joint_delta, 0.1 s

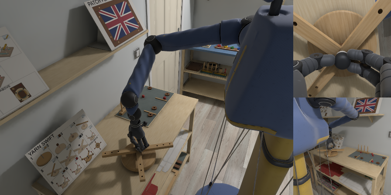R joints 78 5 -108 93 -72 -12 29, 630 147 101, -1 -1 -100, -85 52 0, 22, tips 0 -24 158, 15 19 159, -15 21 159. Torso joints 942. Base. Camera 282 994 1112, 25 -78 -58, -96 -28 -4

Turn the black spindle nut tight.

R477505530499474475751485t500514493i500490495m500489495 B500500500
